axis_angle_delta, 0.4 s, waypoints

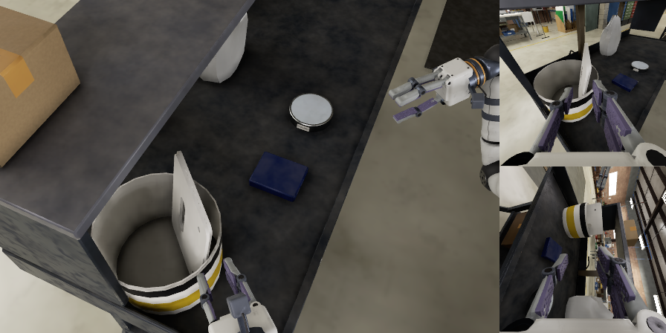R 394 -385 241, 68 69 -24, 28 6 96, 50. L 570 127 270, 66 -62 -41, -70 -72 -3, 33. Camera 419 351 962, 23 -52 -82, -91 -41 1

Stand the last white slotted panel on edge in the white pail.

right position: 0.0 0.0 0.0; rotation: -0.64 0.56 -0.52 0.1
left position: -3.0 0.2 1.0; rotation: 0.29 0.77 -0.57 0.9; gripper: 6.0
